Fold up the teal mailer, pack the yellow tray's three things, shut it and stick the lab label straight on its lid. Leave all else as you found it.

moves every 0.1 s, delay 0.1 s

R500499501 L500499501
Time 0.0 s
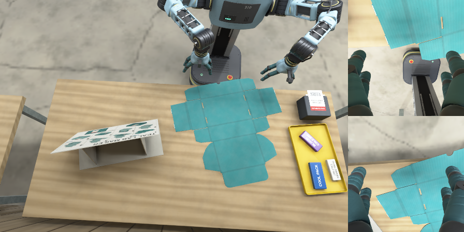C571 R528734393500600500599500489111t519434631i519566631m481566631r481434631e492691460 L624731381500600500401500511112t519566631i519434631m481434631r481566631e672689439

B502497502
B508490509
B517479518
B525468527
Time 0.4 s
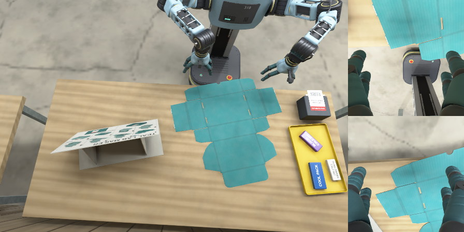C571 R528733392500600500600500490111t519434631i519566631m481566631r481434631e491691458 L624731380500600500400500510112t519566631i519434631m481434631r481566631e671689439

B532460535
B538454540
B541450544
L501500501 B542449545
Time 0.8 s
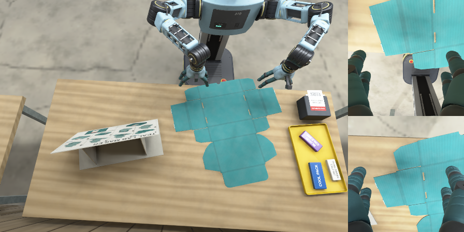C571 R522734373500600500600500501111t519434631i519566631m481566631r481434631e481691438 L619731371500600500400500499112t519566631i519434631m481434631r481566631e661689435

B542450545
B540453542
B535458537
B528465530
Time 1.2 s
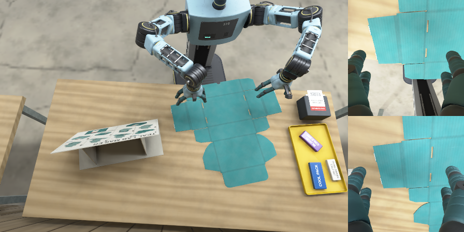C571 R519734350500600500599500514111t519434631i519566631m481566631r481434631e469691409 L615731360500600500401500486112t519566631i519434631m481434631r481566631e649689430

B520474522
B512484514
hold
hold
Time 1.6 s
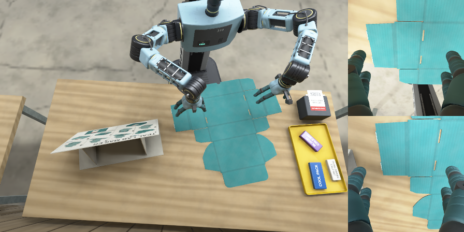C571 R518734339500600500598500519111t519434631i519566631m481566631r481434631e464691393 L613731355500600500402500481112t519566631i519434631m481434631r481566631e643689426

hold
R500500501
hold
hold
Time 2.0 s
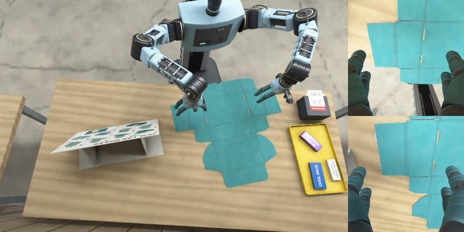C571 R518733340500600500598500519111t519434631i519566631m481566631r481434631e464691393 L614731356500600500402500481112t519566631i519434631m481434631r481566631e643689426

hold
hold
R500498501 L500498501
R500495501e502496499 L500495501e499496498
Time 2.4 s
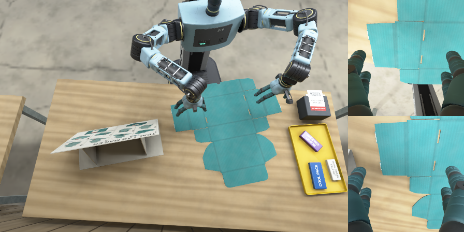C571 R518734340500600500598500519111t519434631i519566631m481566631r481434631e464691393 L614731356500600500402500481112t519566631i519434631m481434631r481566631e642689426

R500488501e502489499 L500488501e499489498
R500479501e501481499 L500479501e499481499
R500471501e502474499 L500471502e498474498
R500465501e503471499 L500465501e497471498
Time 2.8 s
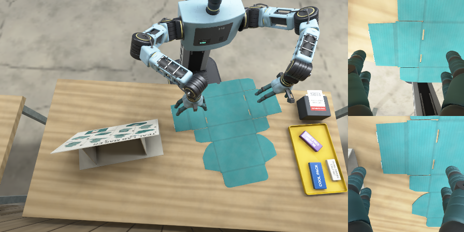C571 R518730340500600500598500519111t519434631i519566631m481566631r481434631e464689393 L614727356500600500402500481112t519566631i519434631m481434631r481566631e642687426

R500466501e503470499 L500466501e497470498
R500468501e502471499 L500468501e498471498
R500470501e501471499 L500470501e499471498
R500470501e501471499 L500470501e499471498
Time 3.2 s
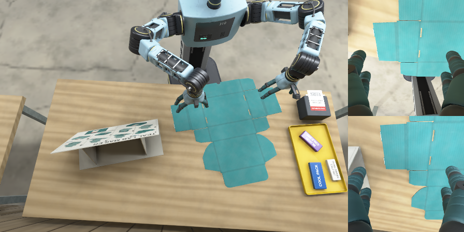C571 R518720340500600500598500519111t519434631i519566631m481566631r481434631e465680393 L614717356500600500402500481112t519566631i519434631m481434631r481566631e642678426

R499470501e501471499 L500470501e499471498
R499471502e501471499 L500471502e499471499
R499470502e501471499 L500471502e499472498
R500471501e501471499 L500471502e499472498
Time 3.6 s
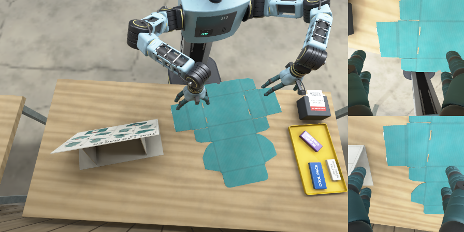C571 R518711340500600500598500519111t519434631i519566631m481566631r481434631e465671393 L614708356500600500402500481112t519566631i519434631m481434631r481566631e642669426

R500471501e502471499 L500471501e499472498
R500471501e502472499 L500471501e499472498
R500474501e501473498 L500474501e500473498
R500480501e500476498 L500480501e501476498
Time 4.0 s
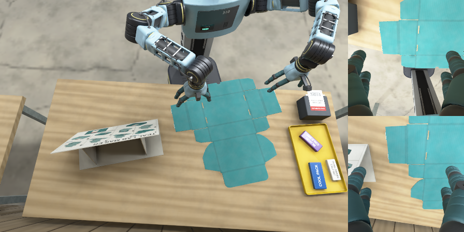C571 R518702340500600500598500519111t519434631i519566631m481566631r481434631e465662393 L614699356500600500402500481112t519566631i519434631m481434631r481566631e642660426

R500488501 L500488501
L500494501
hold
hold
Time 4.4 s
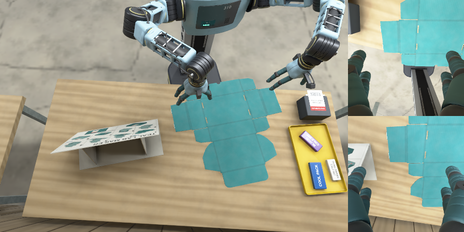C571 R518698340500600500598500519111t519434631i519566631m481566631r481434631e464656393 L614696356500600500402500481112t519566631i519434631m481434631r481566631e643654426

hold
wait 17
Rt500501500i500499500m500499500r500501500 Lt500499500i500501500m500501500r500499500
R500500502t500512500i500488500m500488500r500512500 L500501501500502500500t500488500i500512500m500512500r500488500
R501500502 L500502501499504500500
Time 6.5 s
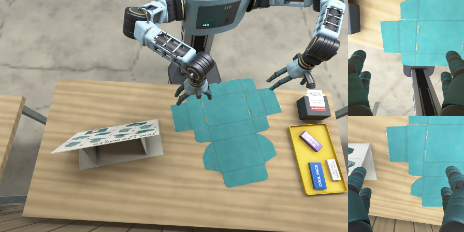C571 R518698340500600500598500519111t519435631i519565631m481565631r481435631e464656393 L614695356500600500402500481112t519565631i519435631m481435631r481565631e642654426

R502501502t500511500i500489500m500489500r500511500 L500504500499507500500t500489500i500511500m500511500r500489500
R503502502t500511499i500490499m500490499r500510499 L500507499498510500500t500489500i500511500m500511500r500489500
R504504502t500511498i500489499m500489499r500511499 L500510498498515499500t500489497i500511499m500511499r500489499
R505505503t500502500i500496500m500496500r500504500 L501512497497518499500t500489493i500511495m500511495r500489495
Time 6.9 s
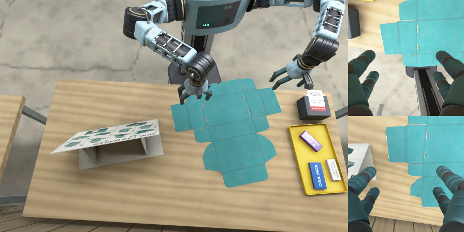C571 R519699340500600500598500519082t519451631i519550631m481550631r481450631e464656393 L614697355500600499401500488083t519549631i519449632m481449632r481551632e643654426

R506506503t500512500i500480499m500480499r500520499 L501514496497522499500t500486485i500511488m500511488r500489488
R507507503t500505500i500495500m500495500r500505500 L501516496496524500500t500485483i500516482m500516482r500484482
R507507504t500514498i500482499m500482499r500518499 L501517496496525500500t500488487i500514485m500514485r500486485
R508508504t500496498i500505498m500505498r500495498 L501518495496526499500t500491491i500511488m500511488r500489488e506508499
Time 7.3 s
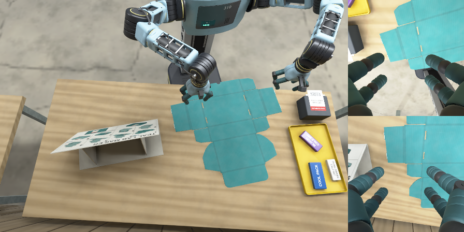C571 R521701340500600500598500519060t519461631i519538631m481538631r481462631e465656392 L614701354500600496401501511048t519531615i519466619m481466619r481534619e645656425

R508509504 L501518495496526499500t500491496i500509493m500509493r500491493
R509509504 L501518495496526499500t500491498i500508496m500508496r500492496
R509510504t500497500 L501518495496526500500t500495499i500508498m500508498r500492498
R511511504 L501518495496526500500t500496499i500503498m500503498r500497498
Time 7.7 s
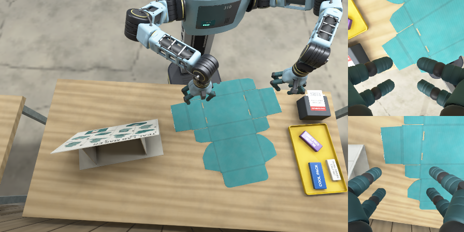C571 R523703341500600500598500519068t519457629i519542629m481542629r481458629e466657391 L614707352500600492407503537026t519520609i519477610m481477610r481523610e647659425

R512512504i500501500m500501500r500499500 L501519495496526500500t500493497i500508495m500508495r500492495
R512514505 L501519495496526499500t500498499i500503498m500503498r500497498
R513515505 L501519495496526499500t500496498i500508497m500508497r500492497
R513515505 L501519495496525499500t500503502i500499503m500499503r500501503e504510498
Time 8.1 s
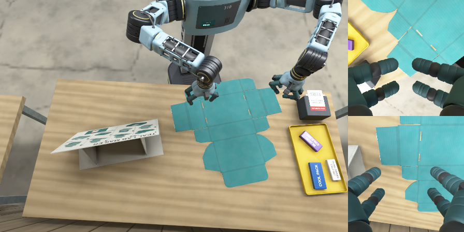C571 R527707342500600500598500519069t519457629i519543629m481543629r481457629e467657390 L615713350497599489421505561016t519515607i519483607m481483607r481517607e650663425

R513515505 L501519494496525499500t500503502i500498503e504510499
R513516505 L501519495496525499500e504510498
R513516505 L501518495496526499500i500498501m500498501r500502501e504511498
R513516505 L501518495496526500500e505512499
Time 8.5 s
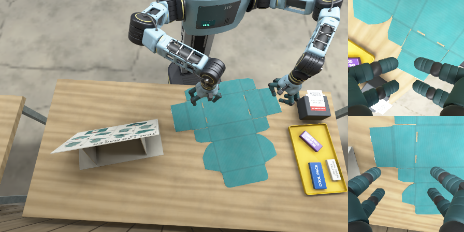C571 R531712343500600500598500519070t519457629i519543629m481543629r481457629e469659389 L615719348495599486440508580019t519518609i519483609m481483609r481517609e651666425

R513515505 L501518495496526500500
R512515505e509502496 L501518495496526500500
R512515505 L501518495496526499500
R512515505 L501517494495526499500
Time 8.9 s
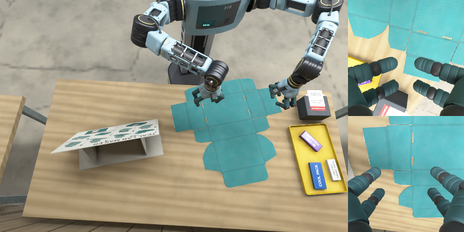C571 R535717345500600500598500519070t519457629i519543629m481543629r481457629e471660388 L615725346491598484464512593020t519518609i519482609m481482609r481518609e653670424

R511515505 L501517495495526499500
R512515504 L501517495496526499500
R512516504 L501517495496526499500
R512517505 L501518495496526499500
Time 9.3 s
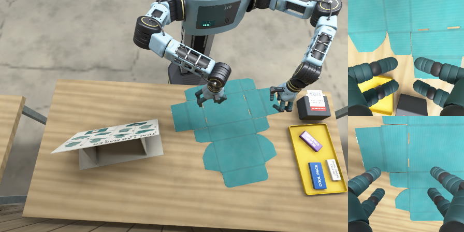C571 R539722346500600500598500519070t519457629i519543629m481543629r481457629e474660386 L616730344487598483491516598020t519518609i519482609m481482609r481518609e654673424

R512517505 L501518494496526500500
R512518505 L501518494496526500500e498510495
R513519505 L501518494496526499500
R513520505e513505495 L501518494496526499500
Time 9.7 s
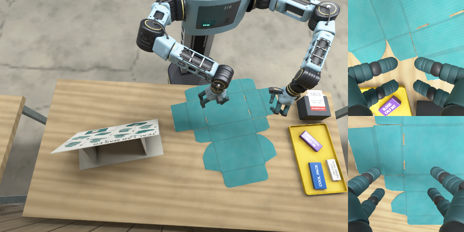C571 R542727347500600500598500519070t519457629i519543629m481543629r481457629e476662385 L616735342483597483515520597020t519518609i519482609m481482609r481518609e654678423

R513521505 L501518495496526499500
R513521505 L501518495496525499500
R513521505 L501516494496525499500
R512520505 L501515494496525499500
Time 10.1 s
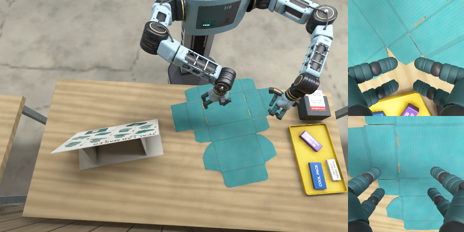C571 R546733348500600500598500519070t519457629i519543629m481543629r481457629e480664383 L617741340479597484541523588020t519518609i519482609m481482609r481518609e653681421

R511520504 L500514494496526499500
R510519504 L500513494496526499500
R509519504 L500511494495526500500
R508518504 L501511494496526500500
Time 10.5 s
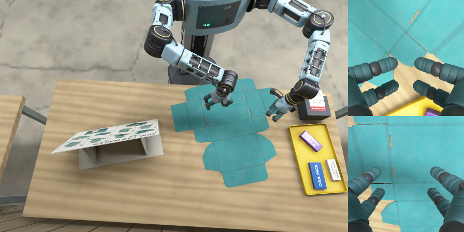C571 R550739349500600500598500519070t519457629i519543629m481543629r481457629e483666382 L617745338476596486563526573020t519518609i519482609m481482609r481518609e652685419

R508519504 L501511494496526500500
R508519503e511507497 L501512495496526499500
R507520503 L500513495496526499500
R507519503 L500513495496524499500
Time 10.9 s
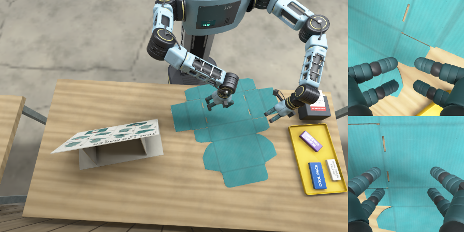C571 R553746350500600500598500519070t519457629i519543629m481543629r481457629e486669381 L617750335473596490582529549020t519518609i519482609m481482609r481518609e649688416

R505519503 L500515496496522499500
R505519503 L500516496496519499500e489508491
R503520502 L500518497497516499500
R503519502 L500519498498512499500
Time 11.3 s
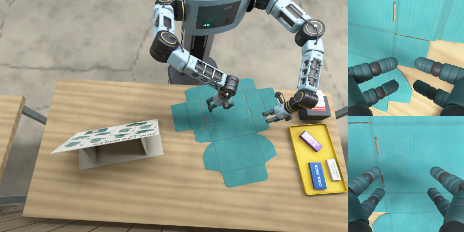C571 R555752350500600500598500519070t519457629i519543629m481543629r481457629e488671380 L617754334471596493592529527020t519518609i519482609m481482609r481518609e646692413

R501519501 L503523500499508500500
R500519501 L505527501499504500500
R499521501 L508530503
R500523501 L509530503
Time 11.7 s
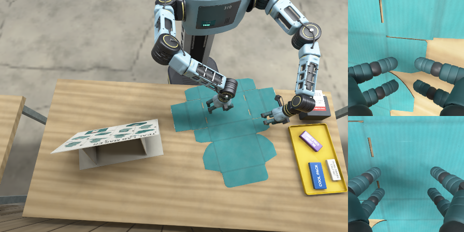C571 R556758351500600500598500519070t519457629i519543629m481543629r481457629e490674379 L618762333471595494594530519020t519518609i519482609m481482609r481518609e644695412

R499523501e505511498 L508526503
R499521501e507510498 L505522502
R499517501 L502516502
R499513501 L500511502
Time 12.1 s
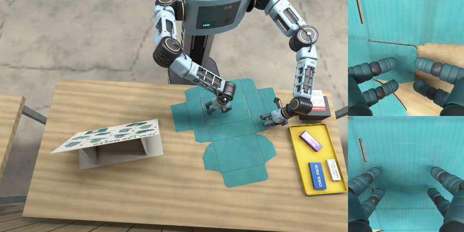C571 R556765351500600500598500519070t519457629i519543629m481543629r481457629e491678378 L621770334471595494594530519020t519518609i519482609m481482609r481518609e644699412

hold
hold
R499502501
hold
